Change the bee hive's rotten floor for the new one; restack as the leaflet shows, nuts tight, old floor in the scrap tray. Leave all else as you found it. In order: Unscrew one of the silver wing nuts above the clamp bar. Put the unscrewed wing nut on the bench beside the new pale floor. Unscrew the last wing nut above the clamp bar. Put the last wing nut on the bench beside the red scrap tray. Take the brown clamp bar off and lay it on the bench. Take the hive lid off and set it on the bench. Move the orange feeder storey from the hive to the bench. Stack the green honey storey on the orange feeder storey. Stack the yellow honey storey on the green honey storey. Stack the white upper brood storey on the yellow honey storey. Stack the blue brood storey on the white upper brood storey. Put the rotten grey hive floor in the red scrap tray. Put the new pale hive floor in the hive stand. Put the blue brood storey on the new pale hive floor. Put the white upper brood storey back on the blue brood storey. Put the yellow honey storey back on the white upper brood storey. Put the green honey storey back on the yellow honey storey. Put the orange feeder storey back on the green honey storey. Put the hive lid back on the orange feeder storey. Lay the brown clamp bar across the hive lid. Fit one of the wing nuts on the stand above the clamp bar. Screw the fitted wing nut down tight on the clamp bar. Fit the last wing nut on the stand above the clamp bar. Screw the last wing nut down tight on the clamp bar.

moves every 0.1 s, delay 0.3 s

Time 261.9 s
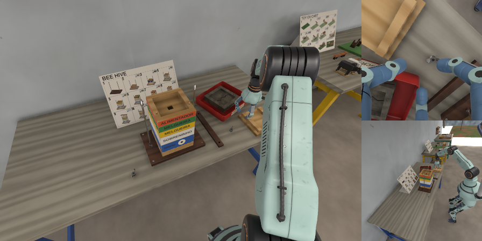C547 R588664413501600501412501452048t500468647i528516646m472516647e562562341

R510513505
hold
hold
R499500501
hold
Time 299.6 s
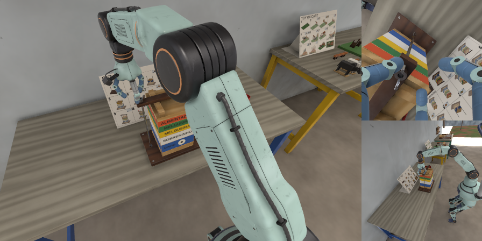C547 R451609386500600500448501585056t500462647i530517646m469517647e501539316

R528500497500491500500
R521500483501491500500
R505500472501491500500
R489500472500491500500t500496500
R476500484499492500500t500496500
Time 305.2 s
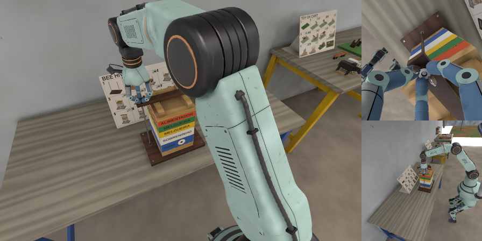C547 R460611379500600500570500571010t500488646i518506646m492505644e507530309

hold
hold
R500500500t501514492i474492486
Rt501514492
Rt502514492
Rt502514492i474491485
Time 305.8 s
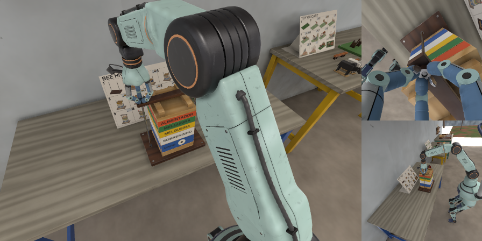C547 R460611379500600500567500574010t500489646i517507646m492505644e508529308

Rt501511494i479492489m511494493
R500500501t501504498i491497497m504498498
Rt500499500i501500500m499500500
Rt500497500i502502500m497501500
R499501501t500496500i504503500m496502500
Rt500483500i512509500m484509501
Rt500480500i513511500
Rt500479500i506506500
Rt500493500i500501500m494504501
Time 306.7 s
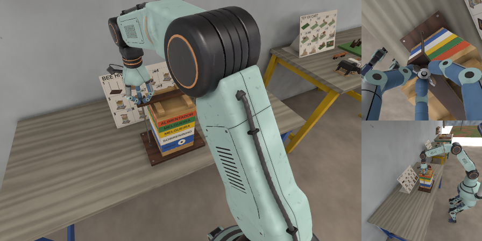C547 R460611379500600500567500575022t500483646i522510647m486508645e507529309

Rt500501501
Rt500505501i497499500
hold
Ri499500500
hold
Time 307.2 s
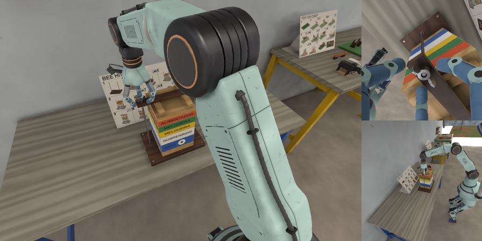C547 R460611379500600500567500574046t500468647i527515647m474515646e508530309

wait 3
R500499500
R500498500
R500490500
R501481500
R509479502500497500500
R521482504500492500500
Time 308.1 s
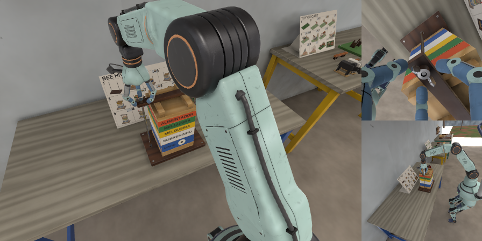C547 R460609379500600500567500574044t500470647i526515647m474515646e508529308

R536488506500487500500
R549493508500482500500
R556496510500479500500
R559499511500478499500
R560503511500477499500
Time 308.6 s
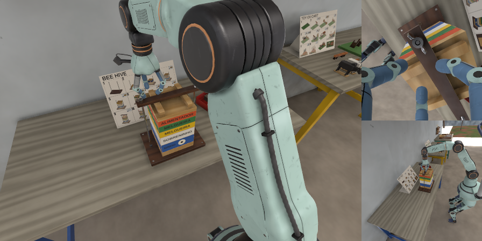C547 R475601382500600500552500586044t500470647i526515647m474515646e515524305

R559507509500477499500
R558512509500476499500
R557517508500476499500
R555524507500477499500
R552529507500477499500
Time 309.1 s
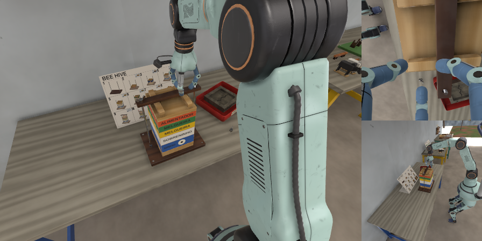C547 R507603387500600500511500599044t500470647i526515647m474515646e526521304

R548534508500477499500
R545538510500477499500
R540542512500478499500
R537546513500479499500
R533548515501479500500
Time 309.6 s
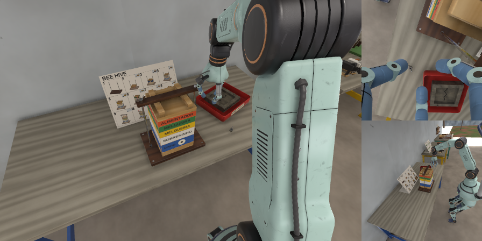C547 R535620391500600500468500595044t500470647i526515647m474515646e534524311

R531550516501479500500
R530551516500479499500
R528550516501479499500
R527551515501479500500
R526551515501480500500
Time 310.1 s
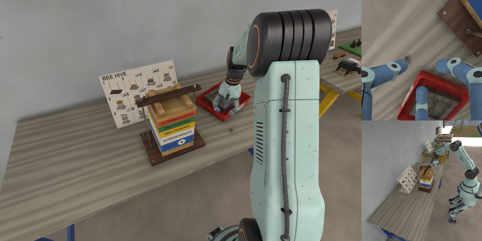C547 R553646399500600499434501575044t500470647i526515647m474515646e542537327

R525551516501480499500
R523549515501481499500
R517540511501486500500
R511531507501490500500
R505517504
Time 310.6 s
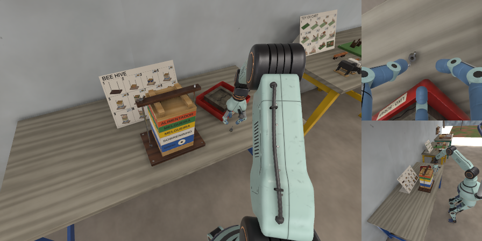C547 R568674406500600499410500545044t500470647i526515647m474515646e551557341

R501506501
hold
R500500500
R500501501t500505500i496498500m504498500
R500510502500503500500t500505499i495497499m505497499
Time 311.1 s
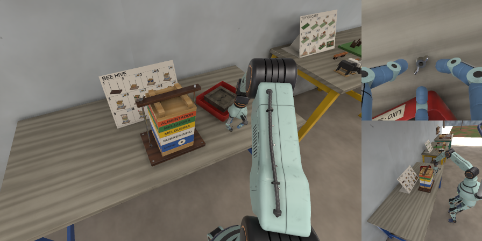C547 R571682408500600500407500536044t500470647i526515647m474515646e553564344

R499519502500506500500t500504500i497498500m502498500
R499521502t500506498i493496498m506496498
R500518501t500500501i500499500m500500501
R500512500t500499500i501500500
R500508500
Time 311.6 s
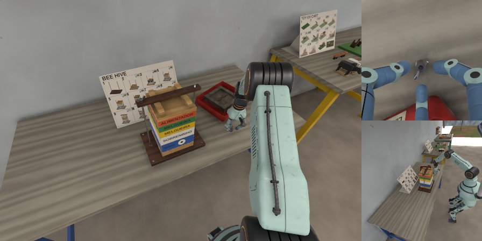C547 R571689409500600499409500541035t500475646i522513646m478513646e553569346

R500504500
hold
hold
Rt500504500i497498500m504498500
R500500500
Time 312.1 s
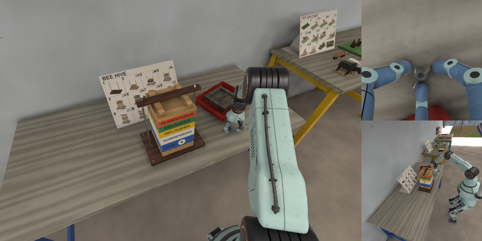C547 R571693409500600500409500541035t500474646i522513646m478513647e554572347

Rt500504500i496498500
Rt500504500i496498500m505497500
Rt500504500
Rt500504500i496498500m504497500
Rt500504500i496498500m505497500
Rt500504500
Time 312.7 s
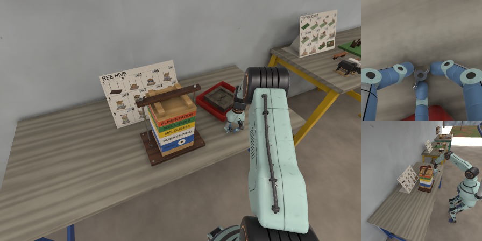C547 R571692409500600500409500541024t500480646i518510646m483510647e554572347

Rt500505500i496498500m505498500
Rt500499500i496498500m501500500
Ri496497500
Ri495497500
Rt500504499i498498499m504497498
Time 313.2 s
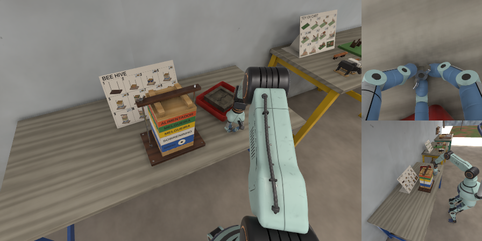C547 R571692409500600500409500541016t500484647i514509647m487508647e554571347

Rt500510496i493495495m510494494
Rt500514494i487492492m516490491
Rt500515493i485491490m518490489
Rm517489490
Rt500513494m516489490
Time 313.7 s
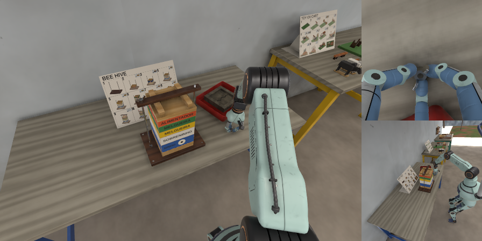C547 R571693409500600500409500541013t500484646i511507646m488507646e554572347

Ri485493491
Rt500511495i488495493m513490492
Rt500509496i490496495m511491494
hold
hold
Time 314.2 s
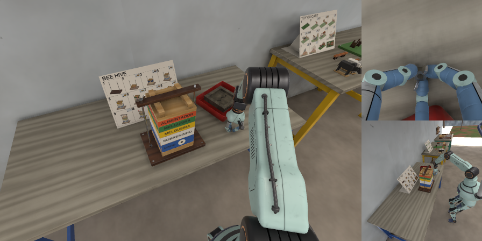C547 R571693409500600500409500541012t500485646i511506646m488508646e554572347

hold
hold
hold
R500495500
R499485500
R497473500i490496495m512490493
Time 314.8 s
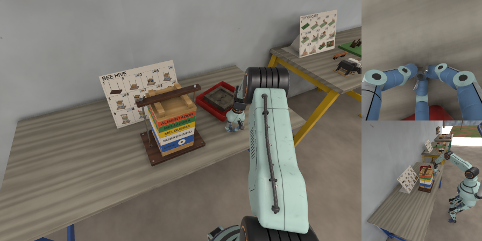C547 R571692409500600500409500541012t500484646i511507646m488508647e554572347

R492462499499498500500
R486454498499496500500
R481448498500495500500t500510495m513490491
R477445497500493500500t500512494i489494493m515489490
R475444497499492500500i487493492m516488489
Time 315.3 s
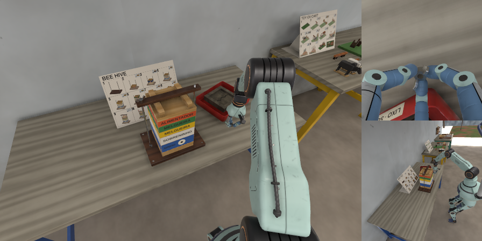C547 R567676409500600500408500539012t500484646i510507646m487507647e551560342

R474445496499492500500t500513494i486492492
R473447496499492500500
R472447496499493500500i487493492
R471448496500495501500
R470447496500495501500
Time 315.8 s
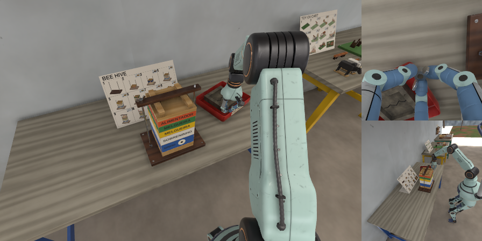C547 R554646407501600500403501525012t500484647i510507646m488506647e543542331

R470448496499495500500
R468449496499496500500
R465452496499496500500
R461457497499495501500
R456465498500495501500
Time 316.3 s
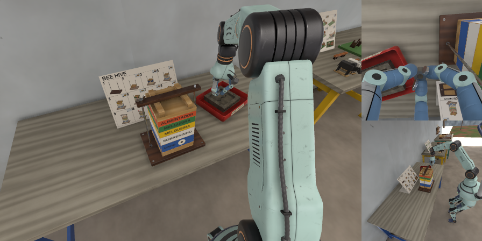C547 R537618405501600500401501516012t500484647i510507645m487506647e536532321

R457477499500496500500
R465490500500497500500
R477498501t499514493i488493493m517489489
R490501501
hold
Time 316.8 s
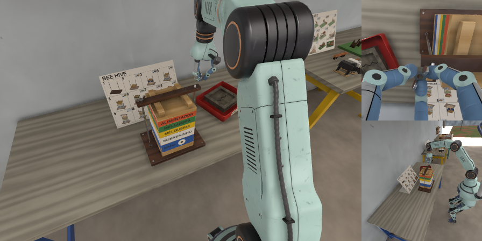C547 R516602404501600500400501509012t500484647i510507645m487506647e528530319

hold
R502505498500499501500
R502511497
R501512498
R500511499
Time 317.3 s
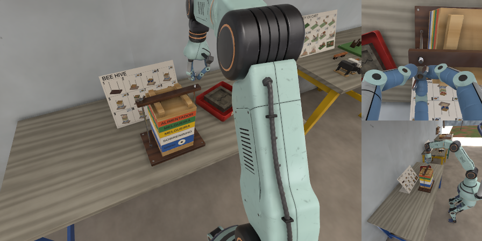C547 R513603404500600500400500508012t500484647i510507645m488507647e527531319

R500509500
R500507500
R500504500
R500503500500504500500
R500502500500520500500t499514493i488494494
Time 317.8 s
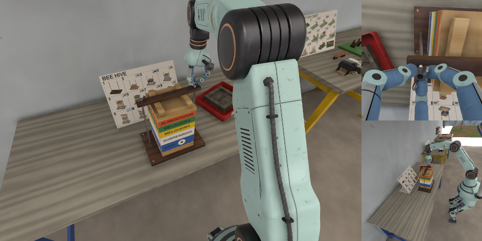C547 R514608404500600500400500508012t500484647i510506645m488507647e527531319

R500502500500537500500
R500500500500544500500
R500500500500546500500
R500500500499546500500
R500500500499546500500t499513493m515486489
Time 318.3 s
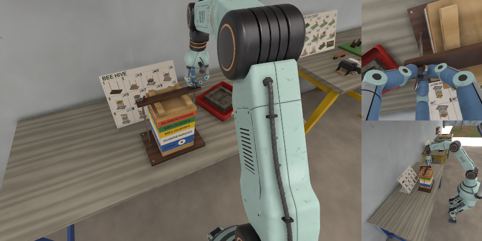C547 R513609404500600500414500551012t500485646i511506646m489508647e527531319

R500500500500547500500
R500500500500547500500
R500500500500546501500
R500500500500546501500
R500500500500546500500t499513493i487495493m515485489
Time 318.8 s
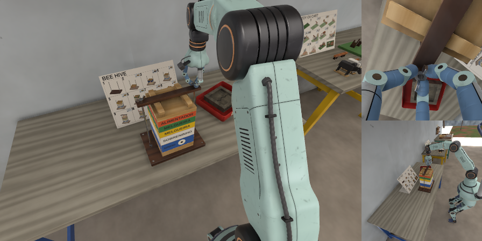C547 R513609404500600500484500599012t500486646i511507646m489508646e527531319

R500500500500543500500
R500500500500527500500
R500500500500510500500
hold
hold
